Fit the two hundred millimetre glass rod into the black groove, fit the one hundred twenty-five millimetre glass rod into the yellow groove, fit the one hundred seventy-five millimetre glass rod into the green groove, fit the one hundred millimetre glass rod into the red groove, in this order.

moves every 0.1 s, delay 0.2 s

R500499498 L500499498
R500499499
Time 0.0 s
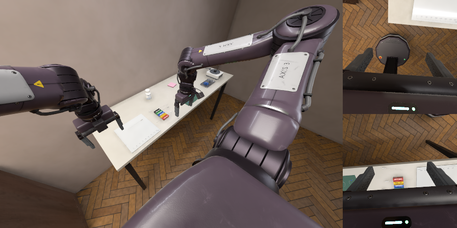C546 R520616368500600500430500428110e575516326 L438601314500600500570500572110e437498238

R499498501501499501500
R497497504502499502500
R495496508504498503500e503506502
R493495512505497504500e505510503
R492494515506496505500e506510502
R490492519507496506500e507512502
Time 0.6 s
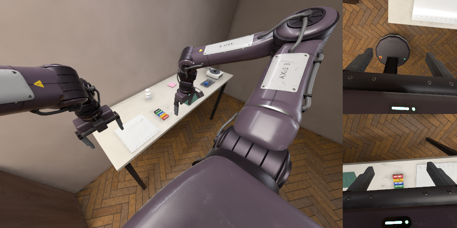C546 R519615371497600503432500427110e576518326 L438601314500600500570500572110e437498238

R489490523509496507500e509515502
R488488526510495508500e510517502
R488485529512495508500e509520503
R489483532513495508500e509523503
R490481535514496508500e509526503
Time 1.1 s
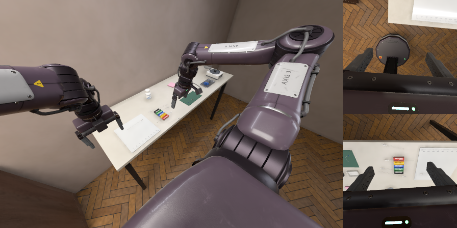C546 R513611383484597517438503422110e581525326 L438601314500600500570500572110e437498238

R492479537516496508500e508529503
R494478538516497507500e506529503
R497478539516499507500e503532504
R501478539517500506500e503536503
R504478539517501504500e500536502
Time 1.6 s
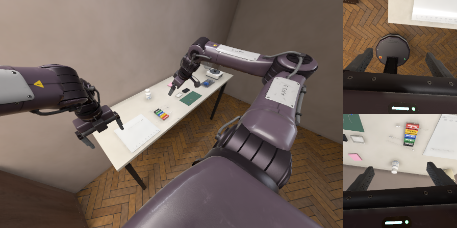C546 R508600404468586540443516419110e586540328 L438601314500600500570500572110e437498238

R507481537516502503500e495537504
R510487535514503502500e491542504 L500500498
R512491533512504501500e486542505
R512496530510505499500e481541505
R510504526507506497500e475540506
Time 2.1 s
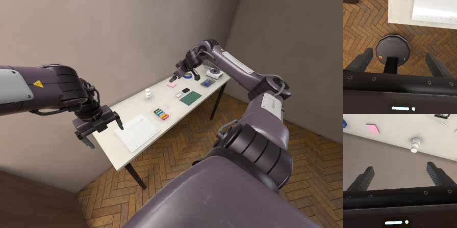C546 R510590427463568564439534428110e585561330 L438601314500600500570500572110e437498238

R506511522504506496500e470537506
R501517518500506498500e464536506
R497522517494510504500e457532507
R490528515488516512500e450524509
R477534510483518517500e445516509
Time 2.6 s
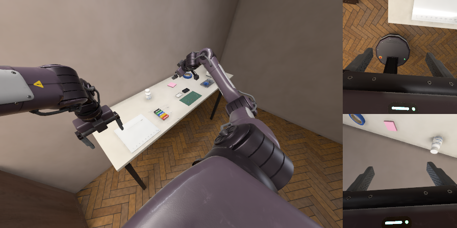C546 R514595442473563573434543438110e571582332 L438601314500600500570500572110e437498238

R459537500479515517500e441509508
R439537487477511515500e438501508
R421532473475507513500e437493505
R408524460475501509500e436486502
R415510458482490501500e444479501
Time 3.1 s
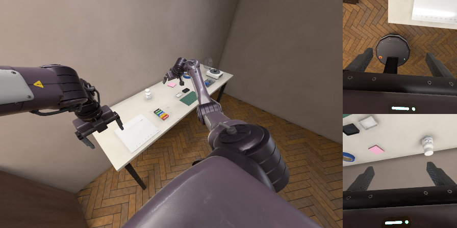C546 R497614445471578555413502451110e540590336 L438601313500600500570500572110e437498237

R448497474495481493500e464480501
R482491492504478489500e482485502
R498491499507479488500e490489502
R500490501508479488500e492489502
R498490499507478488500e492489502
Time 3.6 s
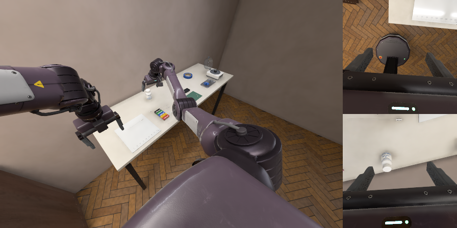C546 R463620431467590528424493435110e517583337 L439601313500600500570500572110e438498238

R497490497506479488500e492489502
R497489497506479489500e493489502
R498489496505480490500e493489502
R499490495504480490500e493489501
R499490495504481490500e492489502
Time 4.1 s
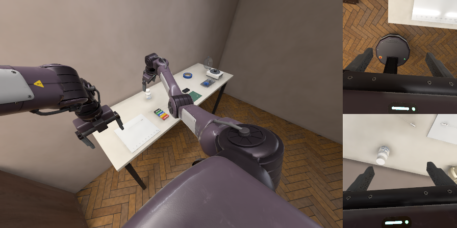C546 R461615432476593528458516411110e513579337 L438601313500600500570500572110e438498237

R499490495503482491500e494488502
R499491494502482492500e494488502
R498490493502483493500e494489502
R498491493501484493500e494489500
R499491493501485494500e494490501
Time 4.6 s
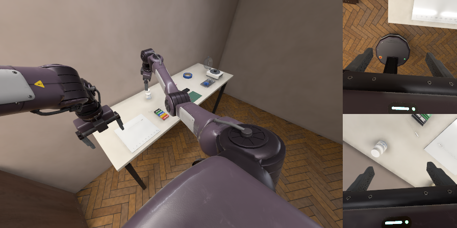C546 R460610431483595525496525403110e509576337 L438601314500600500570500572110e438498238

R499492493501485495500e496490501
R499493494501487495500e496489501
R499493494500488496500e496488501
R499493493500489496500e496490500
R499493493500490497500
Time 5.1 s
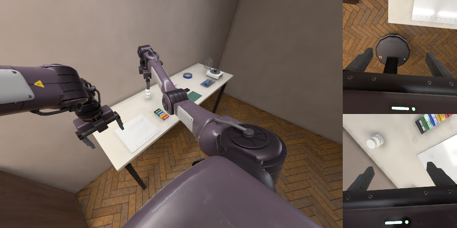C546 R459606429486596522526525407110e507573337 L438601314500600500570500572110e438498238

R499494494500492497500
R500495494500493498500
R500496495500494498500
R500497495500495499500
R501497495501497499500
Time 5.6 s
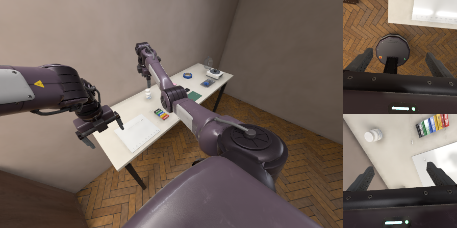C546 R458603427488597520544523413110e506570337 L438601314500600500570500572110e438498238

R501498496501498499500
R500498497500499500500
hold
hold
hold
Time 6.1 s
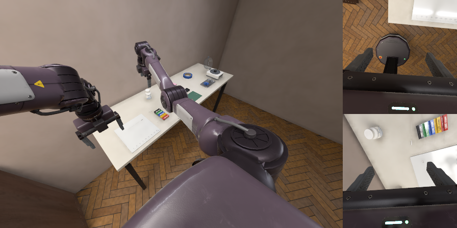C546 R458603426489597519550522416110e506570337 L438601313500600500570500572110e438498238

hold
R501498495
R502498493
R501498494
hold
hold
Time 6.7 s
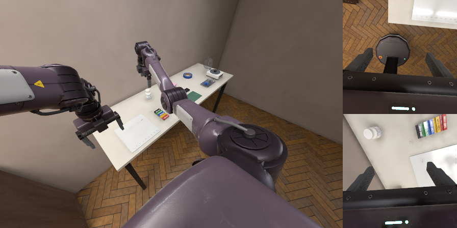C546 R459603426489597519549522416110e506571336 L438601313500600500570500572110e438498238

R501499497
hold
R501501497 L500501498
R501505497e499501501 L500505498e500509503
R501510497e499506501 L500511498e500515503
R500514497e500510502 L500515498e500519503
R500517497e500513502 L500518499e500522503
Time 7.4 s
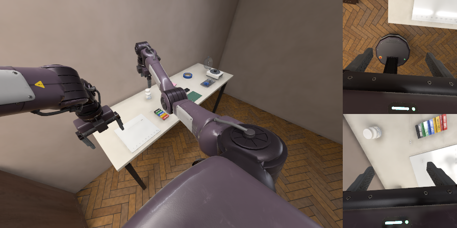C546 R459603426488597519550522416110e506572336 L438601314500600500570500572110e438498238

R501522497e500517501 L500522498e500524504
R501525497e500518500 L500525498e499525505
R500522497e499516501 L500523498e499524505
R500518497e499515501 L500519498e500523503
R501517497e499515501 L500518498e501523502
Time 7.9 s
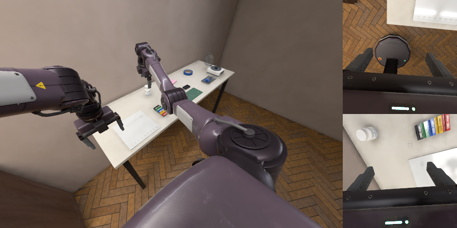C546 R459604426489597519549522416110e506573336 L438602314500600500570500572110e437500238

R501520497e500516501 L501521498e500524503
R501519497e500515501 L500520498e500523504
R501518497e500514501 L500518499e500522503
R500518497e500514501 L500518499e500522503
R501518497e500514501 L501519498e500522503
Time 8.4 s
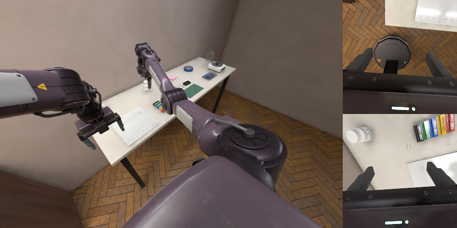C546 R459604426489597519550522416110e506572336 L438603313500600500570500572110e437499238

R501517497e500514501 L500518498e500522503
R501517497e499514501 L500517498e500522502
R500518497e499514501 L500519498e500523503
R500519497e499515501 L500520498e500523503
R501518498e500515501 L500519499e501522503
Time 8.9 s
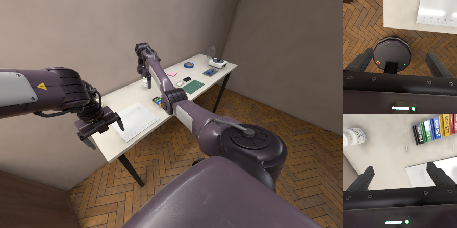C546 R459604426489597519550522416110e506572336 L438602314500600500570500572110e437499238

R501518498e500514501 L500518499e501522503
R501518498e500514501 L500518498e500522503
R500518497e500515501 L500519498e500522503
R500518497e500515501 L500519498e500522503
R500518497e499515501 L500518499e500522503
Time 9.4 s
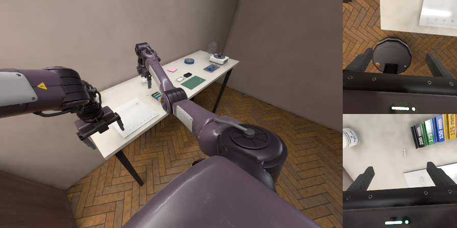C546 R459604426489597519550522416110e506572336 L438602314500600500570500572110e437499239

R501518497e499515501 L500518499e500522503
R501518497e500515501 L501519498e500522503
R501517498e500514502 L501518498e500522502
R501514498e499513502 L500515499e501521501
R500509498e499509502 L499510499e501517501
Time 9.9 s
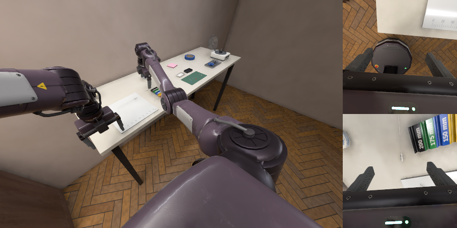C546 R458604425489597519550522416110e506572336 L438602314500600500570500572110e437499239

R500505497 L500505498e500510502
hold
hold
hold
hold
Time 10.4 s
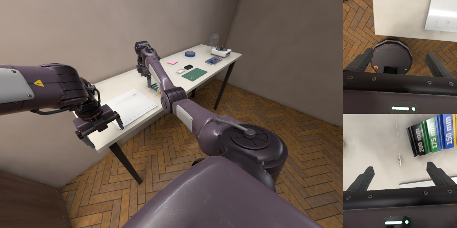C546 R459602426489597519550522416110e506571337 L438600314500600500570500572110e438498238

R500499498
R500499498500500500460
R501498498500500500460
R501498497500500500460
hold
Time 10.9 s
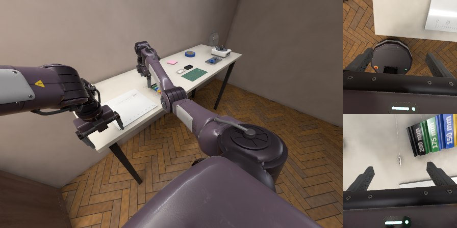C546 R458603426489598519550522416110e505571337 L438601314500600500570500572110e438498238

R500500497501500500460
R500499498501500500460
R501499498500500500460
R501499498500500500460
R501499497500500500460
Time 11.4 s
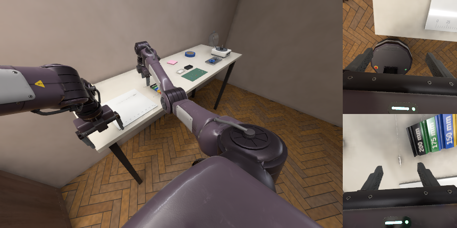C546 R458603426489597520550523416070e505572337 L438601314500600500570500572110e438498238

R501499497500500500470
hold
R500499498
R500502500
R501508504
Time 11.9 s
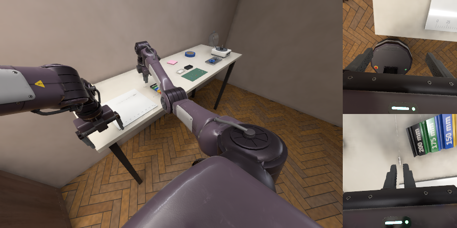C546 R459603426489597519550522416013e506572337 L438601314500600500570500572110e438498238

R502514506
R502518504
R502519501
R501514499
R501508498
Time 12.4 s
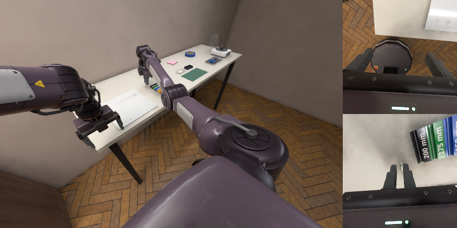C546 R459609429489598519550522416013e506568338 L438601314500600500570500572110e438498238

R501503497
hold
hold
R501500496500500500487
hold
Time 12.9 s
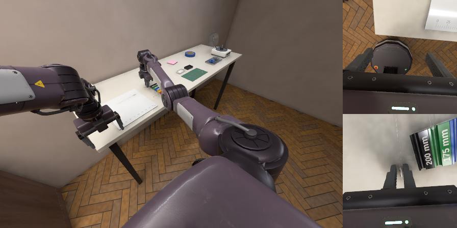C546 R459614429489597519550522416013e506569338 L438601314500600500570500572110e438498238

hold
hold
hold
hold
hold
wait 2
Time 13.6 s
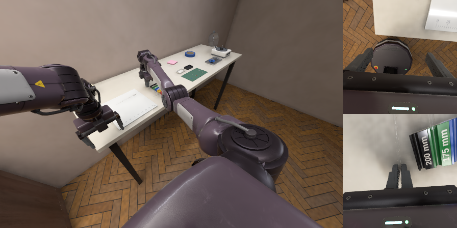C546 R459614429489597519549522416005e506570338 L438601314500600500570500572110e438498238

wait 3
R500490497
R500481497
R501474495
R502474493
R502481488499496499500
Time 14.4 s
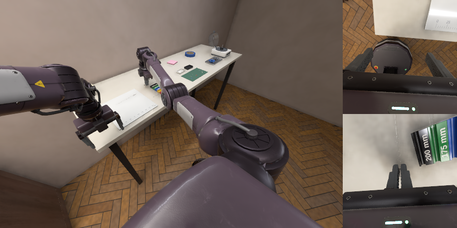C546 R459609429489598519550522416004e506568338 L438601314500600500570500572110e438498238

R501488482496492497500
R501495476494489495500
R501498473494487495500
R502501475494487496500
R502503480495489496500
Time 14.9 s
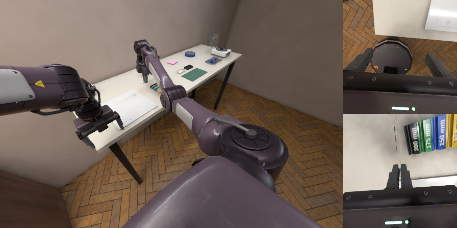C546 R459602421492599512561515422004e505570337 L438601314500600500570500572110e438498238

R502508485497494497500
R501510489499498499500
R500506493
hold
R501499498
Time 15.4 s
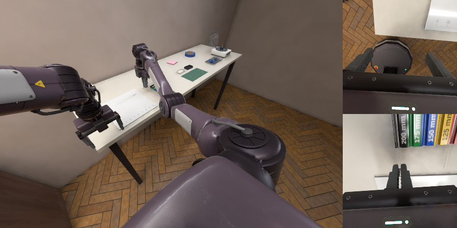C546 R460606413495600505572507431004e504576334 L438601314500600500570500572110e438498238

hold
hold
hold
R500499499
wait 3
R500503498
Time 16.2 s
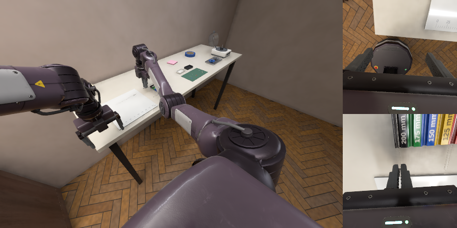C546 R460606413495600505571507430004e504576334 L438601314500600500570500572110e438498238

R500508498
R500509498
R500507498500500500514
R500503498500500500513
hold
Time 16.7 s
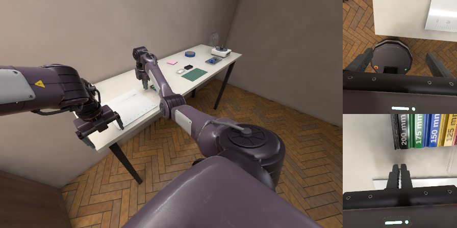C546 R459609413495600505571507430004e504578334 L438601314500600500570500572110e438498238

hold
hold
hold
hold
hold
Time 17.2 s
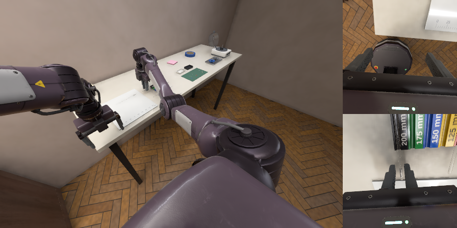C546 R459610413495600505571507430017e504578334 L438601314500600500570500572110e438498238

hold
R501497498 L500498499
R501492498e500492501 L500493499e500496502
R500485498e500484501 L500486498e500488503
R500479497e500477501 L500479498e500482502
R501475497e500474502 L500474498e500480501
R501473498e500473502 L500474498e500480501
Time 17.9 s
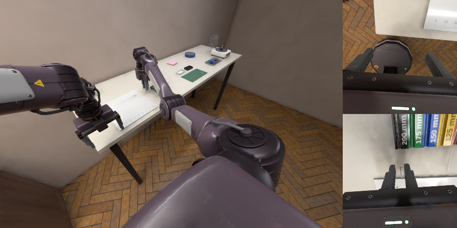C546 R459609413495600505571507430017e504578334 L438601314500600500570500572110e438498238

R500476498e500474502 L500477499e500481503
R500478498e500475502 L500478499e500482503
R500479498e500476502 L500479499e500482503
R501479498e500476502 L500480498e500482503
R501479497e500476502 L500480498e500482503
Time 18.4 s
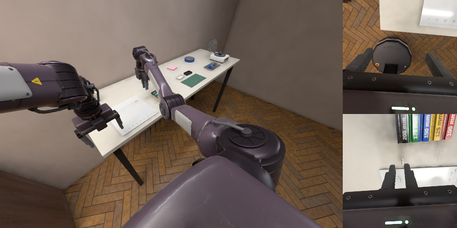C546 R459608413495600505571507430017e504576334 L438599314500600500570500572110e438497237

R501479497e500476502 L500479498e500482503
R500478498e500476502 L500479499e500482503
R500479498e500476502 L500480498e500483503
R500483498e500478501 L500483498e499485504
R501489498e501482501 L500489499e498489506
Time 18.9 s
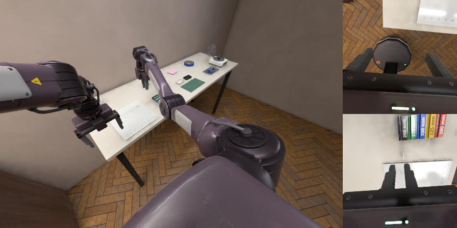C546 R459608413495600505571507430017e504576334 L438599314500600500570500572110e438496237

L500496499
hold
hold
hold
hold
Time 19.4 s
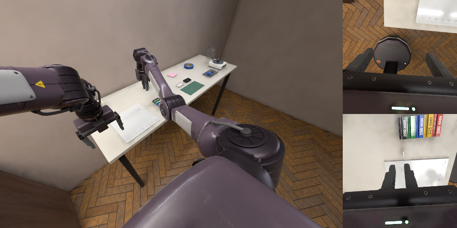C546 R459610413495600505571507430017e504578334 L438601314500600500570500572110e437499238

R508502493501501501496
R518507488501502501500
R528512484501504501500
R536515481501505501500
R540518479500506501500
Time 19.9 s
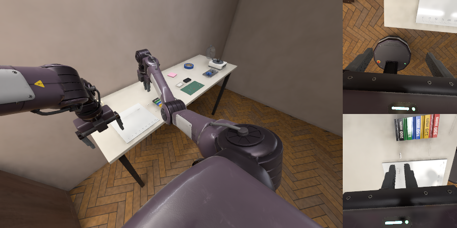C546 R463612411494600506570508429017e506585331 L438601314500600500570500572110e438498238

R541519478501506500500
R541519478501506500500
R541520479501506501500
R536523481501505501500
R530525484500503500500
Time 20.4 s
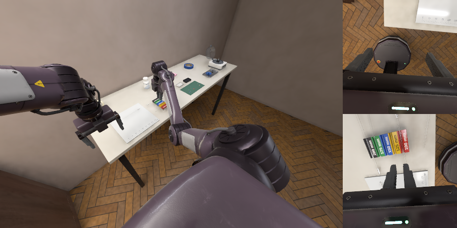C546 R485622401493599509562511422013e514606318 L438601314500600500570500572110e437498238

R521522488
R512517493500501500500
R505508496
hold
R500499498
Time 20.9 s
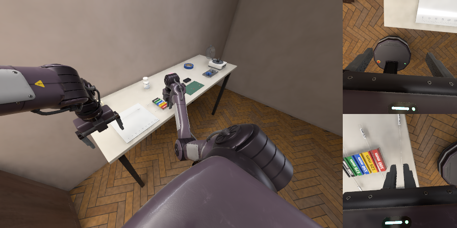C546 R499634394492599510557513419013e519616307 L438601314500600500570500572110e437498238

hold
R500500499
R499507501500501500500
R499515502500503499500
R499519501
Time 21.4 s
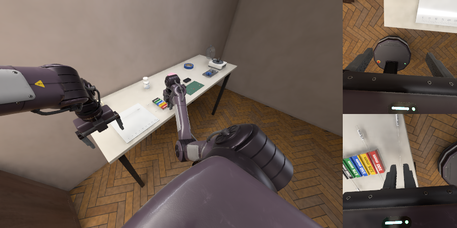C546 R499636394492599510557513419013e520617307 L438601314500600500570500572110e437498238

R499519500500501500500
R499515499
R500510499
R500505498
hold
